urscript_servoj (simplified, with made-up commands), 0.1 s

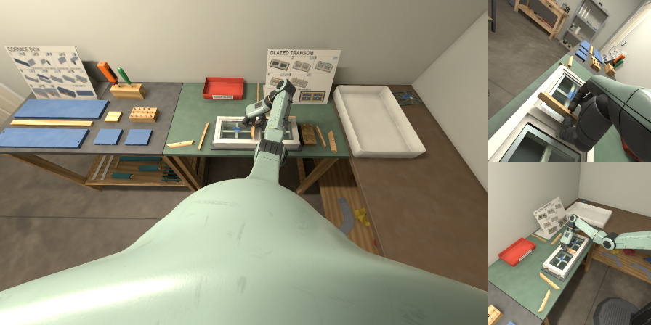R joints 16 47 52 40 -107 -96, 700 -47 79, -1 6 -100, 1 100 6, 5, tips 23 38 129, 24 70 131, 8 54 76, -13 52 68. Torso joints 667. Base. Head 0 62. Camera 98 0 788, 47 0 -88, 0 -100 0
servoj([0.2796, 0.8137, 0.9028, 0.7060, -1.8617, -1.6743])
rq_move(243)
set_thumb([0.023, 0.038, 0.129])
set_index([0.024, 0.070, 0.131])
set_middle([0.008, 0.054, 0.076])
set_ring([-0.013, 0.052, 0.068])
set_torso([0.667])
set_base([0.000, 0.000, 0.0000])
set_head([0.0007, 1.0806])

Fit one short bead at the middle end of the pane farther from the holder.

servoj([0.2795, 0.8286, 0.8863, 0.7055, -1.8614, -1.6746])
rq_move(255)
set_thumb([0.024, 0.042, 0.127])
set_index([0.025, 0.066, 0.129])
